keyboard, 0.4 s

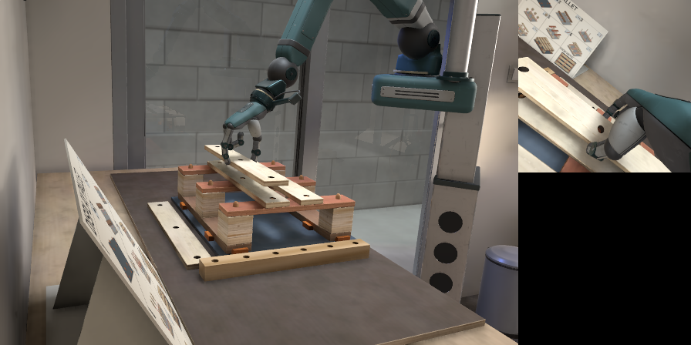R -32 239 1108, 3 99 -11, -92 -2 -39, 33, tips 15 13 124, 15 78 125, 7 45 63. Base. Camera 414, 1 24 97, 100 -5 0

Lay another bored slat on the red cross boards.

> d79 r1 w43 x15
